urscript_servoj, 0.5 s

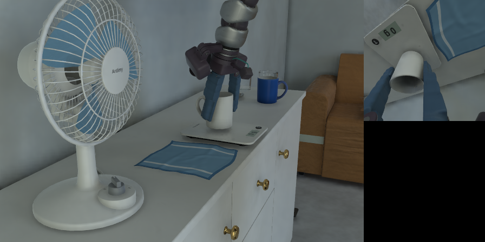R joints -41 22 10 20 -25 6 19, 613 330 68, 29 13 -95, -42 91 0, 87. Torso joints 318. Camera -393 747 372, 91 -31 -28, -32 -95 -1
servoj([-0.7198, 0.3844, 0.1817, 0.3423, -0.4382, 0.0964, 0.3305])
rq_move(63)
set_torso([0.318])

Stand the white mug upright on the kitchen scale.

servoj([-0.7068, 0.3874, 0.1655, 0.3445, -0.4516, 0.0903, 0.3629])
rq_move(93)
